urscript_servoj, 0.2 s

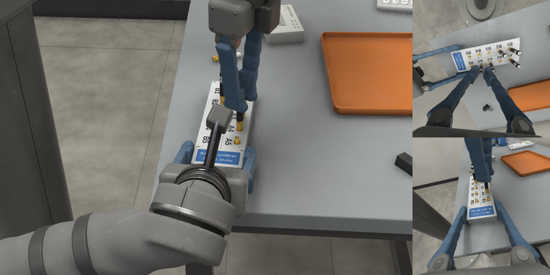R joints 20 23 -24 102 -121 109 -103, 404 -22 24, -28 86 -42, 95 31 0, 69. L joints 96 26 -100 118 -118 97 59, 406 46 84, 0 0 -100, 6 100 0, 13. Camera 694 -627 604, -35 69 -63, 90 45 -1
servoj([0.3437, 0.4078, -0.4173, 1.7777, -2.1150, 1.8968, -1.7995]) # right
rq_move(113) # right
servoj([1.6767, 0.4537, -1.7522, 2.0579, -2.0647, 1.6909, 1.0253]) # left
rq_move(227) # left

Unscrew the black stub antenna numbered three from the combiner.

servoj([0.3445, 0.4086, -0.4180, 1.7788, -2.1156, 1.8974, -1.7993]) # right
rq_move(134) # right
servoj([1.7371, 0.4425, -1.8173, 2.0591, -1.9998, 1.6105, 0.4384]) # left
